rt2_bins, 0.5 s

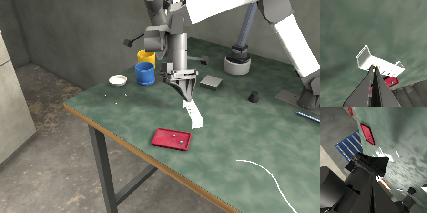R 329 -111 134, 42 77 -47, -53 -21 -82, 0. L 343 29 45, 30 29 -91, 13 93 34, 5. Camera 912 453 518, -59 -56 -58, -69 73 -1

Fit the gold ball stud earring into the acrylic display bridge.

0 128 128 128 128 128 128 255 128 130 129 130 128 128 187
